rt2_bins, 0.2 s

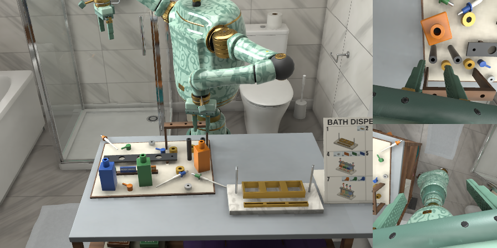R 443 -118 419, -1 0 -100, 0 -100 0, 110. L 275 415 158, 0 0 -100, 77 -63 0, 35. Base. Camera 945 1614 1032, -38 -76 -53, -88 47 -3

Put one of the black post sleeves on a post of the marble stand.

0 128 128 128 128 128 128 0 124 127 120 127 128 133 173 128 128 128
